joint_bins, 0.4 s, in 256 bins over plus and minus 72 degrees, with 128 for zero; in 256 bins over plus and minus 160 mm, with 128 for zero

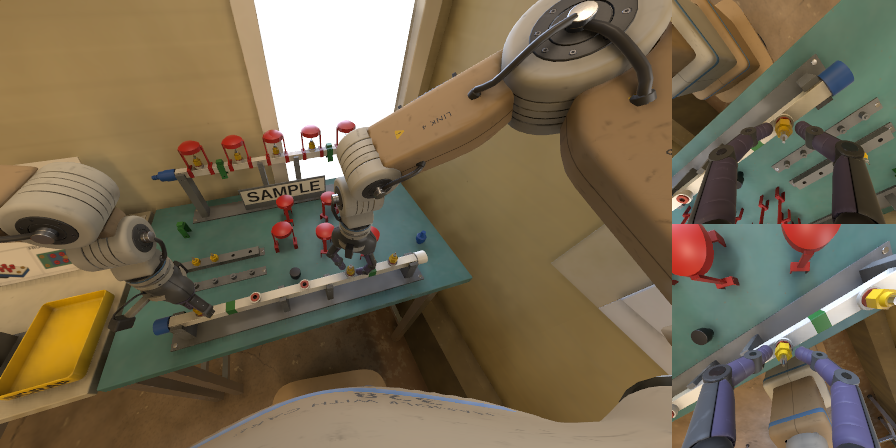R joints 114 -2 -128 98 -49 17 -55, 365 -88 110, 0 0 -100, -45 -89 0, 25, tips 0 -21 146, 0 21 146. L joints 106 37 -117 124 -68 0 54, 318 255 108, 0 0 -100, 50 87 0, 25, tips 0 21 146, 0 -21 147. Torso joints 540. Base. Camera 97 -10 587, 65 -10 -75, -15 -99 0

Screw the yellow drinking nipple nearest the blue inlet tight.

128 128 128 128 129 128 39 51 128 128 128 128 128 128 124 130 133 128 124 128 215 51 128 128 128 128 128 128 128 128 128 128
